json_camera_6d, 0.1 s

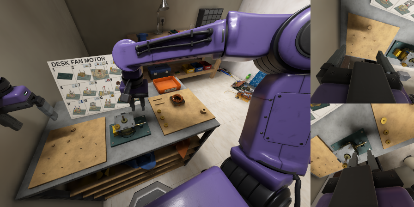R -73 15 444, 1 70 72, 100 -6 5, 31. L -415 59 360, 0 70 72, 92 -28 27, 94. Base. Head -23 46. Camera 477, 0 -70 -72
{"right": {"position": [-0.073, 0.015, 0.444], "rotation": [-0.081, -0.714, 0.695, 0.997, -0.064, 0.050], "gripper": 0.031}, "left": {"position": [-0.415, 0.059, 0.360], "rotation": [-0.390, -0.661, 0.641, 0.921, -0.280, 0.272], "gripper": 0.094}, "base": [0.000, 0.000, 0.000], "head": [-0.401, 0.801]}

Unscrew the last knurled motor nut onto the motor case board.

{"right": {"position": [-0.115, 0.040, 0.420], "rotation": [0.561, -0.597, 0.573, 0.828, 0.404, -0.390], "gripper": 0.031}, "left": {"position": [-0.415, 0.059, 0.360], "rotation": [-0.390, -0.661, 0.641, 0.921, -0.281, 0.271], "gripper": 0.094}, "base": [0.000, 0.000, 0.000], "head": [-0.400, 0.801]}
